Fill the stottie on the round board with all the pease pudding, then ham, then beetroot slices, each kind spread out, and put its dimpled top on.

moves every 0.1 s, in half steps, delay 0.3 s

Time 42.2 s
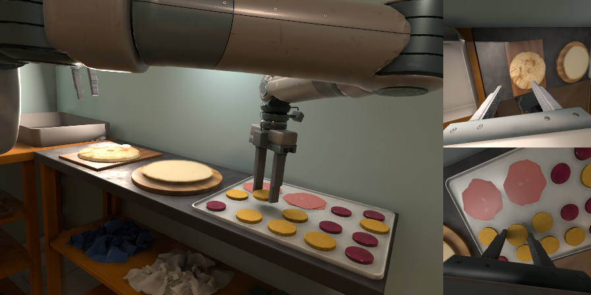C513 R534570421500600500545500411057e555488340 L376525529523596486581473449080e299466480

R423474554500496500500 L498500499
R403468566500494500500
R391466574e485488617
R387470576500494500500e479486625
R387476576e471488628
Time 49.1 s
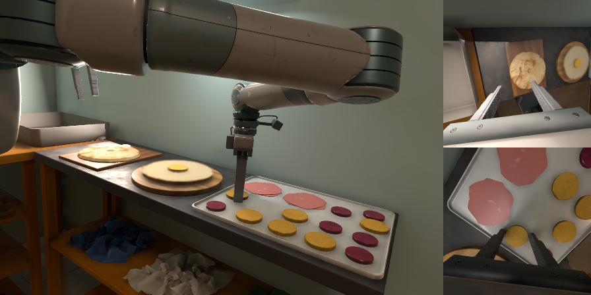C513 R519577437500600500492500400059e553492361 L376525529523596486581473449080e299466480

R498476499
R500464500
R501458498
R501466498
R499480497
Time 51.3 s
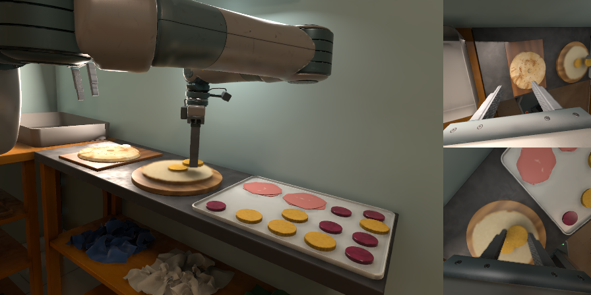C513 R483563460500600500507500400059e540486395 L376526529523596486581473449080e299466480

R411522555500490500500
R441534534500492500500
R472538516
R494528504
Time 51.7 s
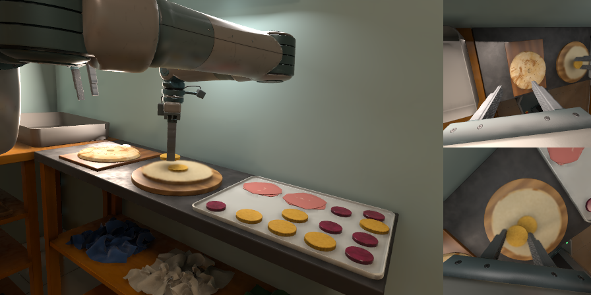C513 R464563472500600500515500401059e527486413 L376526529523596486581473449080e299466480

R501516498502500501507
hold
hold
hold
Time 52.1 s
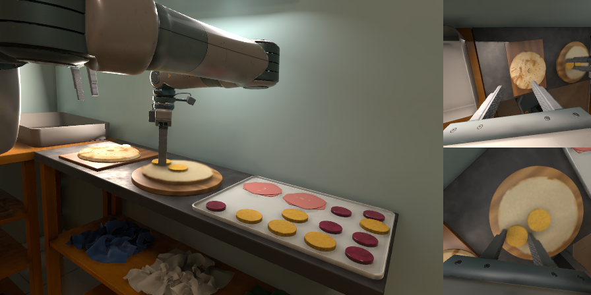C513 R459569476500600499517499402063e521490419 L376526529523596486581473449080e299466480

hold
hold
hold
hold
R502498496
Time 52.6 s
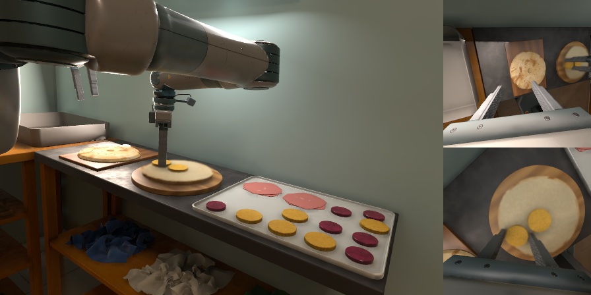C513 R458570476500600500517500401066e521491419 L376526529523596486581473449080e299466480

hold
hold
R502498496
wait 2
R501498498
R502484496
R505462494
R521450475502498501500
R549460446500496500500
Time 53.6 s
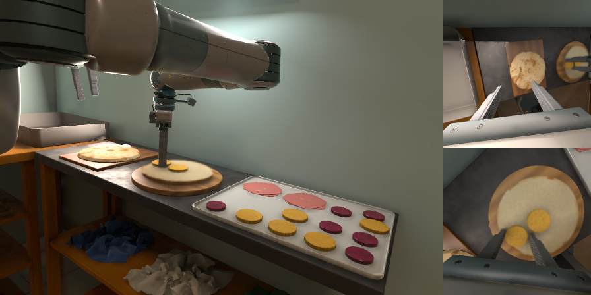C513 R459570476500600500517500401066e521491419 L376526529523596486581473449080e299466480

R573478418500494500504e572482426
R587492404500492500500
R588498401500492500500
R588500401499492502500
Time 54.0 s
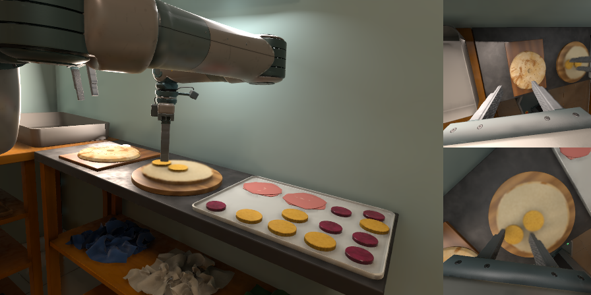C513 R462563472500600500518500402066e525487415 L375526529523596485581473449080e299466480

R587498402497492501505
R587498402498492499500
R587500402498492499500
R588500401498492499500e550498378
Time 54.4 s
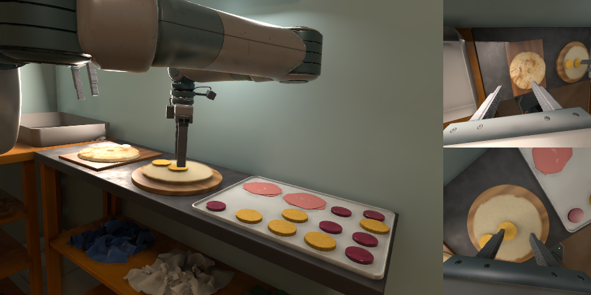C513 R477563456500600501523501403070e539486398 L376525529523596486581473449080e299466480

R586504400498494499500e543498374
R586508401498492499500e536500371
R585514403498492499500e530504370
R587518404500492500500
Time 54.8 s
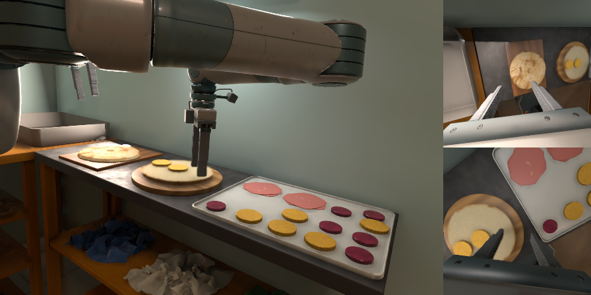C513 R492563439500600500527501404075e549486376 L376526529523596486581473449080e299466480

R584522405500494500500
R584526405500494500500
R576526412498494499500
R562522428498494499500
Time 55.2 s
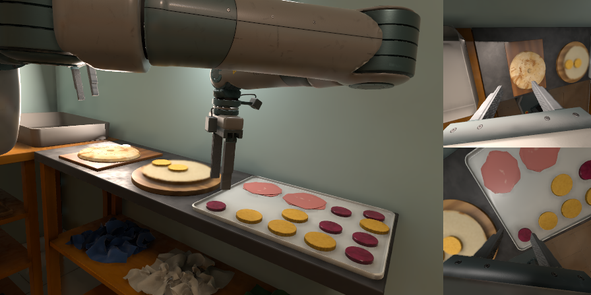C513 R507565423500600500532500405075e555486353 L376526529523596486581473449080e299466480

R541514451
R521508475
R507502490
hold
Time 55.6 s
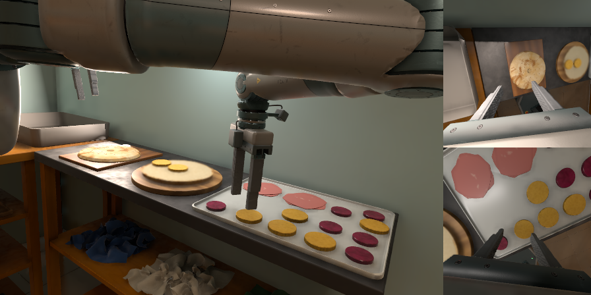C513 R519569409499600500535501406075e555488331 L376525529523596486581473449080e299466480

hold
hold
hold
hold
